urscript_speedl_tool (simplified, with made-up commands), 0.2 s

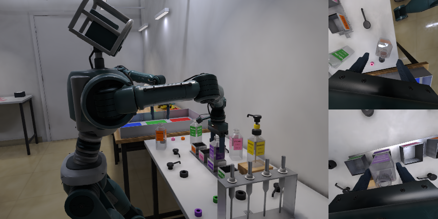R 230 412 1054, 0 100 0, -26 0 97, 70. L -34 332 1346, 0 100 1, -98 0 21, 78. Base. Camera 524, -1 21 98, 100 4 0

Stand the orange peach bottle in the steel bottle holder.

right: speedl(in_tool([-0.001, -0.001, -0.048, 0.00, 0.00, 0.00]), a=5)
right: rq_move(92)
left: speedl(in_tool([0.000, 0.000, 0.000, 0.00, 0.00, 0.00]), a=5)
left: rq_move(74)
set_base([0.000, 0.000, 0.00])
